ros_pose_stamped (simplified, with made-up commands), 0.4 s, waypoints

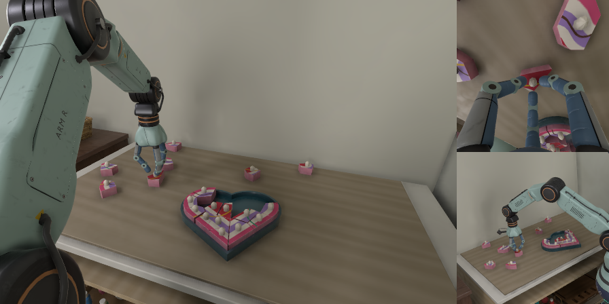R 357 -466 63, 0 -1 -100, -76 -65 1, 25, tips 0 -20 147, 18 10 146, -17 10 147. Base. Camera -280 -14 452, 55 -73 -40, -79 -61 2
pose: {position: {x: 0.3568, y: -0.4655, z: 0.0631}, orientation: {x: 0.908, y: -0.418, z: 0.000, w: 0.004}}
gripper: {position: 0.0249}
thumb: {thumb_x: 0.0000, thumb_y: -0.0203, thumb_z: 0.1467}
index: {index_x: 0.0181, index_y: 0.0103, index_z: 0.1463}
middle: {middle_x: -0.0175, middle_y: 0.0101, middle_z: 0.1470}
base: {forward: 0.0000, left: 0.0000, turn_left: 0.000}

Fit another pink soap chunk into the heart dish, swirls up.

pose: {position: {x: 0.3570, y: -0.4651, z: 0.0467}, orientation: {x: 0.908, y: -0.418, z: 0.002, w: 0.000}}
gripper: {position: 0.0094}
thumb: {thumb_x: 0.0000, thumb_y: -0.0127, thumb_z: 0.1435}
index: {index_x: 0.0093, index_y: 0.0053, index_z: 0.1423}
middle: {middle_x: -0.0071, middle_y: 0.0043, middle_z: 0.1420}
